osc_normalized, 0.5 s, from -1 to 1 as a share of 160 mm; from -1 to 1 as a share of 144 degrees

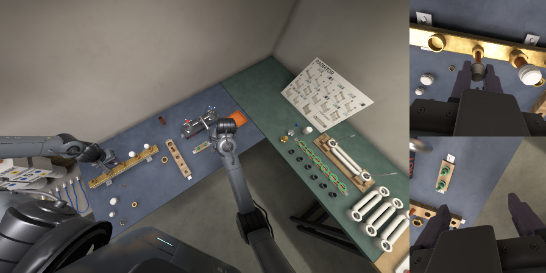R 462 33 231, 0 0 -100, 0 -100 0, 94. L 167 546 154, 0 0 -100, 81 -58 0, 23. Base. Head 22 69. Camera 212 21 944, 34 14 -93, 37 -93 0

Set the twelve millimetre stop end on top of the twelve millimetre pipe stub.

[0.000, 0.000, 0.000, 0.000, 0.000, 0.000, -1.00, 0.000, 0.001, -0.068, 0.000, 0.000, 0.000, 1.00, 0.000, 0.000, 0.000, 0.000, 0.000]
